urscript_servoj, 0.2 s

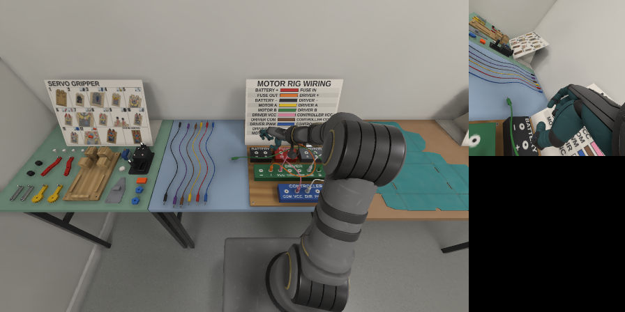R joints 10 23 -6 112 -99 -51 61, 516 31 143, 17 27 -95, 67 67 31, 19, tips 14 18 91, 14 62 91, 5 37 63. Torso joints 557. Base. Head 0 52. Camera 15 159 703, 62 0 -79, 0 -100 0
servoj([0.1715, 0.4084, -0.1094, 1.9595, -1.7318, -0.8867, 1.0652])
rq_move(195)
set_thumb([0.014, 0.018, 0.091])
set_index([0.014, 0.062, 0.091])
set_middle([0.005, 0.037, 0.063])
set_torso([0.557])
set_base([0.000, 0.000, 0.0000])
set_head([-0.0007, 0.9068])

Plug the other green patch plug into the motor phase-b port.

servoj([0.0370, 0.5021, -0.0568, 1.8977, -1.6535, -0.6795, 1.4661])
rq_move(193)
set_thumb([0.014, 0.017, 0.091])
set_index([0.014, 0.061, 0.091])
set_middle([0.005, 0.037, 0.064])
set_base([0.000, 0.000, 0.0001])
